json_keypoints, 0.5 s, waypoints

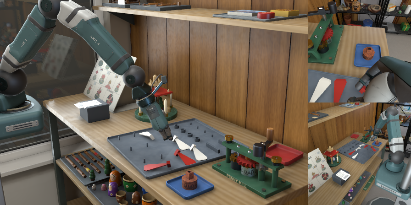R 485 -404 123, 56 25 -79, -26 -85 -45, 10, tips 15 29 124, 15 65 126, 6 43 74. Base. Camera -173 -1428 637, 48 82 -31, 86 -51 -3
{"arm": {"points": [417.1, -433.3, 217.7, 488.7, -390.7, 130.0, 480.8, -416.5, 116.2], "thumb": [15.3, 28.8, 124.4], "index": [14.9, 64.9, 125.6], "middle": [6.1, 43.4, 74.2]}, "base": [0.0, 0.0, 0.000]}

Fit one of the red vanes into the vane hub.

{"arm": {"points": [369.5, -457.8, 147.7, 450.3, -426.0, 63.5, 437.6, -449.2, 48.1], "thumb": [15.1, 29.2, 124.7], "index": [14.6, 65.2, 125.7], "middle": [6.0, 43.9, 74.8]}}
